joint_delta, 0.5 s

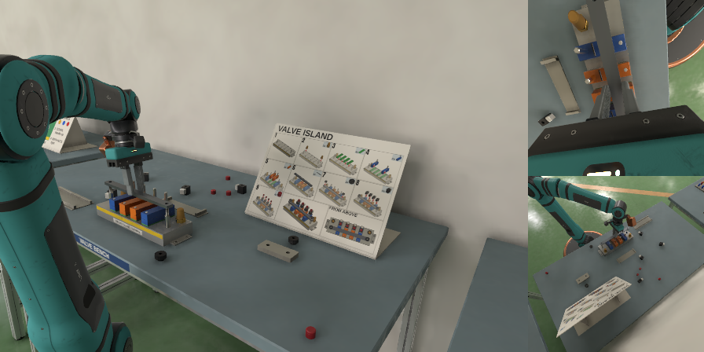R joints -28 -24 127 -8 84 -48, 355 123 108, -4 -17 -98, -98 22 0, 21. Camera -385 -568 469, 88 37 -31, 40 -92 4

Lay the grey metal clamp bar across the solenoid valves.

R498502511500488504488
